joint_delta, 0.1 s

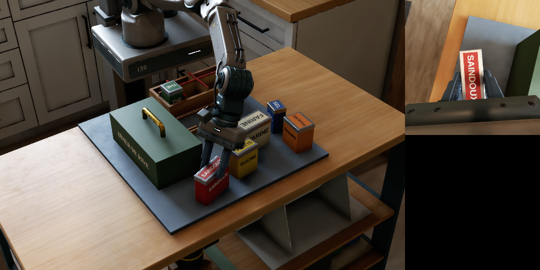R joints -11 70 -47 49 24 58 53, 790 -157 92, 17 -40 -90, -92 -39 0, 39. Torso joints 547. Base. Camera 1726 -684 1015, -70 38 -60, 49 87 -3

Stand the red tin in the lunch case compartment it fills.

R497500490502509503495488 B500500500
